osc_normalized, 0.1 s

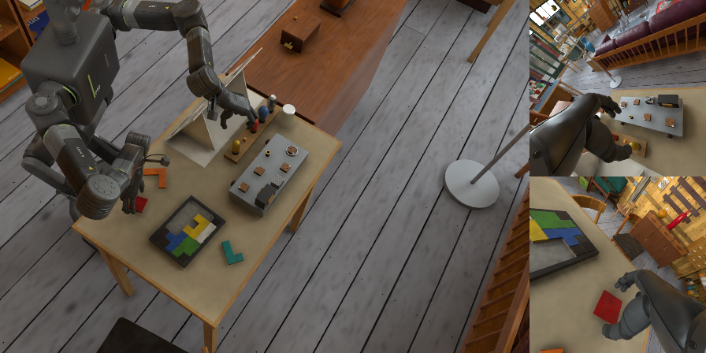R 261 -282 33, 0 -2 -100, -7 -100 2, 72, tips 15 3 124, 24 90 126, 7 90 125, -10 41 66, -21 39 59. L 554 -70 312, 0 0 -100, -94 -35 0, 61, tips 15 -9 124, 24 -85 125, 6 -85 126, -10 -41 66, -21 -39 59. Base. Camera 708 -929 1495, -2 51 -86, 97 22 10

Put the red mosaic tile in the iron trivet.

[0.008, 0.001, -0.025, 0.000, 0.000, 0.000, -0.33, 0.000, 0.000, 0.000, 0.000, 0.000, 0.000, 0.000, 0.000, 0.000, 0.000, 0.000, 0.000, 0.000, 0.000, 0.000, 0.000, 0.000, 0.000, 0.000, 0.000, 0.000, -0.28, 0.000, 0.000, 0.000, 0.000, 0.000, 0.000, 0.000, 0.000, 0.000, 0.000, 0.000, 0.000, 0.000, 0.000, 0.000, 0.000, 0.000, 0.000]
